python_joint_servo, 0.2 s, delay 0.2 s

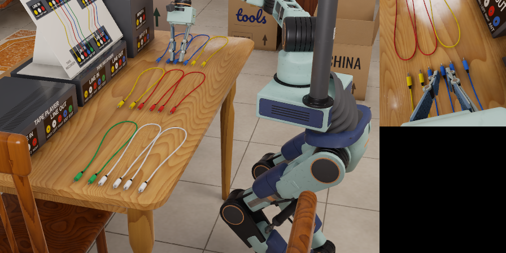R joints 63 91 99 80 -67 96 -82, 541 -122 784, -9 41 -91, 98 21 0, 21. Torso joints 211. Base. Camera -494 1634 1571, 43 -77 -47, -88 -48 -1
arm.servo_j([1.096, 1.580, 1.721, 1.393, -1.171, 1.669, -1.438])
arm.gripper.move(0.021)
torso.move(0.211)
base.move(0.000, 0.000, 0.000)

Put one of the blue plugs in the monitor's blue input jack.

arm.servo_j([1.098, 1.579, 1.716, 1.401, -1.176, 1.665, -1.435])
arm.gripper.move(0.000)
